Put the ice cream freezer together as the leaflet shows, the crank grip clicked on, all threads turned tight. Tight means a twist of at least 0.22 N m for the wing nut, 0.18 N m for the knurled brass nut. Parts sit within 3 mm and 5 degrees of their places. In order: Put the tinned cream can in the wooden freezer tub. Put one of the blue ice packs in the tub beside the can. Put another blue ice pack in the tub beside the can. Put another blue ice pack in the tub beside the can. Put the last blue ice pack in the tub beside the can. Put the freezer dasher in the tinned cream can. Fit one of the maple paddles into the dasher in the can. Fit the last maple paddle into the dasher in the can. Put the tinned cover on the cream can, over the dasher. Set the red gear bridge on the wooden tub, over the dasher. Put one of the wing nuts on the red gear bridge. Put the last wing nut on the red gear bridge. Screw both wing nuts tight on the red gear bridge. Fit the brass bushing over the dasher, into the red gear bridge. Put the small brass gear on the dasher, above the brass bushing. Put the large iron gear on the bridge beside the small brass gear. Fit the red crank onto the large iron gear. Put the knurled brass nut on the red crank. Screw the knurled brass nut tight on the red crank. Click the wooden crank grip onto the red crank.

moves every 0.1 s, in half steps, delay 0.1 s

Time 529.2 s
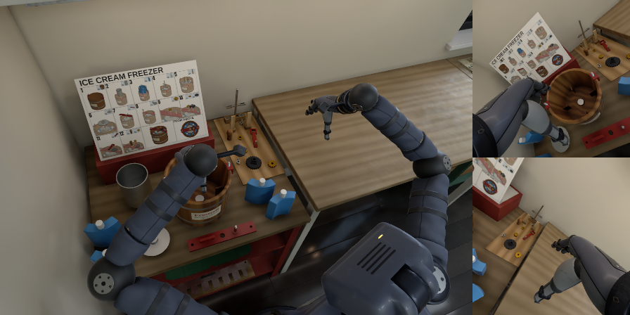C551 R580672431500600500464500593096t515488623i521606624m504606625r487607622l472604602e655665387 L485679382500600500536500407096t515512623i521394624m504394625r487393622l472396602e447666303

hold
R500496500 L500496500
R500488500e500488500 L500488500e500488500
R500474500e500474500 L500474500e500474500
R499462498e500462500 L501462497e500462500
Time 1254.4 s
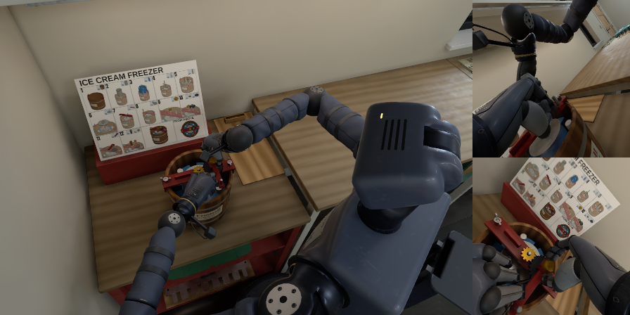C551 R495700410500600500439500579036t514522624i524572625m506573626r490540562l479540555e574656441 L498703388531574560467567434000t521456580i517452625m506456574r490460567l478461560e462674267

R500500500500496500500l500499502
R500500500500458500500r500500501l500500501
R501500502500414500500r500500501l500501501e569484529
R501500504500394500500
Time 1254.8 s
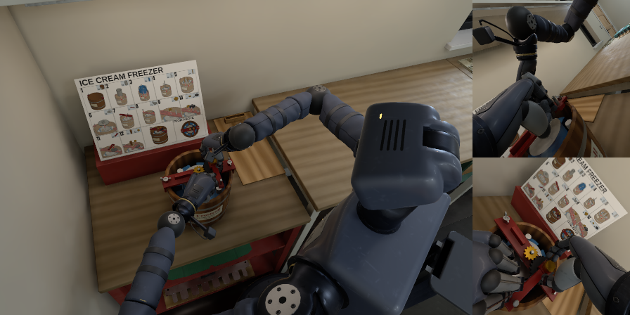C551 R495700410501600500418501557036t514522624i524572625m506572626r490540566l479538558e581655444 L498703388531574560467567434000t521456580i517452625m506456574r490460567l478461560e462674267

R503500503498392501500l500501501e572478524
R501500502498400501500
R496498501499410503500e528482509
R496498501499416503500
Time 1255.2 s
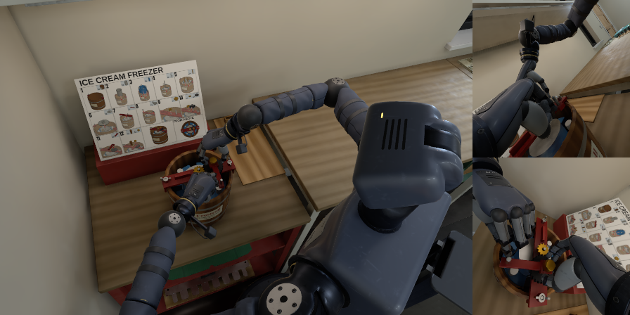C551 R495700410502600500400502495035t514522624i524572625m506572626r490540566l478539559e591652447 L498703388531574560467567434000t521456580i517452625m506456574r490460567l478461560e462674267

R499498503499418503500
R499500503498418501500
R499502503500412500500
R498500501500402500500
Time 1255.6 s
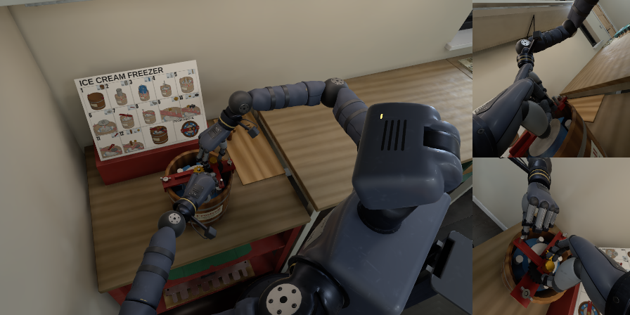C551 R495700410501600500421501438035t514522624i524572625m506572626r490540566l478539559e590652447 L498703388531574560467567434000t521456580i517452625m506456574r490460567l478461560e462674267

R498500501500394500500
R498500501500390500500 Li500503499
R500500500500406500500
R500500500500448500500
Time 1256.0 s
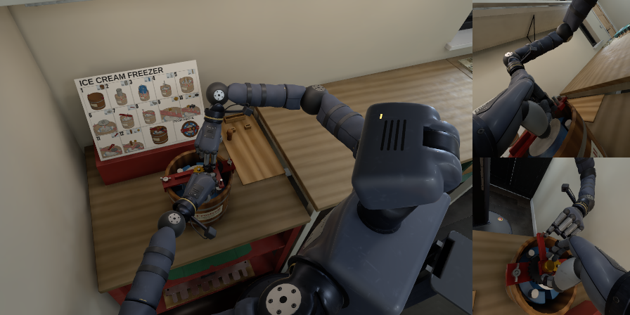C551 R495700410500600500487500401035t514522624i524572625m506572626r490540566l478539559e574655441 L498703388531574560467567434000t521456580i517452625m506456574r490460567l478461560e461674267

R501500502500484500500
hold
Rt501505500i500495500m500494500
R498502501
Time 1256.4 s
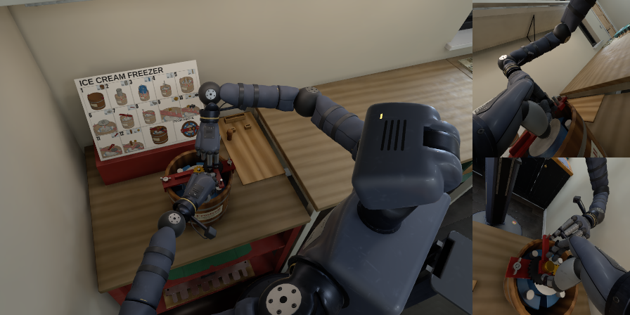C551 R495699410500600499501499400035t514522624i524572625m506572626r490540566l478539559e569655438 L498703388531574560467567434000t521456580i517452624m506456574r490460567l478461560e461674267

Ri500495500m500494500
Rt500504500i500495500m500494500
Ri500495500m500494500
Rt500499500i499495500m500497500
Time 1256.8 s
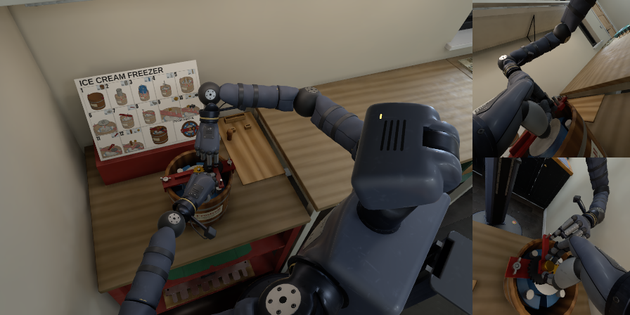C551 R495700410500600500501500400023t515527624i524565625m506564626r490540566l478539559e568655438 L498703388531574560467567434000t521456580i517452625m506456574r490460567l478461560e461674267

Ri499494500m500500499
Rt500504499i499498499m500496498
Rt501512497i499496498m500493497r500500498l501500499
Rt501515496i499494497m500491497r500500497l501500497
Rt501513497
Rr500500497l501500497
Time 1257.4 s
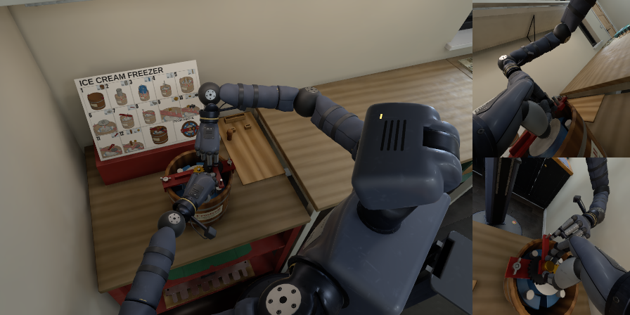C551 R495700410500600500501500400020t515528624i524562625m506563625r490540564l479539557e568655438 L498703388531574560467567434000t521456580i517452625m506456574r490460567l478461560e461674267

Rr500500497
Rl500501498
Rr500500497l500500498
hold
R501500502500516500500r500501497l500501498
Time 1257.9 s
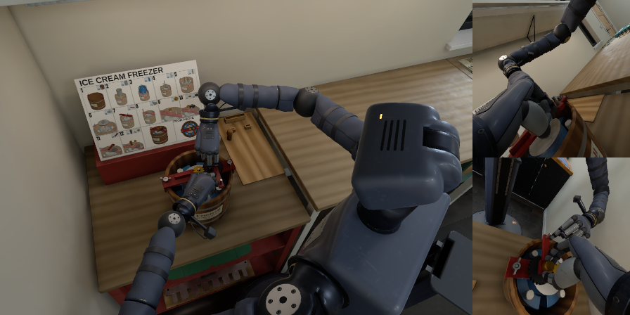C551 R495700410500600500501500400020t515528624i524562625m506563625r490540560l479540554e568655438 L498703388531574560467567434000t521456580i517452625m506456574r490460567l478461560e461674267

R501500502502560499500
R501500502502594499500t501513497r500501498e582496538
R501500502500604500500t503515496i498493498m499491496r500501498l500501499
R499500503499602503500t504517495i498492498m499490496
